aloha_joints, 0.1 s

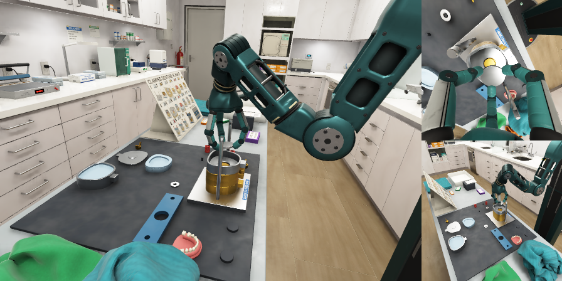R joints 7 11 119 -32 -107 -144, 414 -94 1040, -10 3 -99, -50 86 7, 40, tips 0 -27 152, 26 15 152, -24 14 152. Torso joints 826. Base. Camera 275 485 1287, 27 -88 -38, -95 -32 5
[0.120, 0.196, 2.076, -0.551, -1.863, -2.517, 0.27, 0.000, -0.027, 0.152, 0.026, 0.015, 0.152, -0.024, 0.014, 0.152, 0.826, 0.000, 0.000, 0.000]

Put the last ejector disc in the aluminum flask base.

[0.116, 0.191, 2.063, -0.561, -1.852, -2.499, 0.17, 0.000, 0.003, 0.135, -0.013, -0.007, 0.125, 0.014, -0.006, 0.125, 0.826, 0.000, 0.000, 0.000]
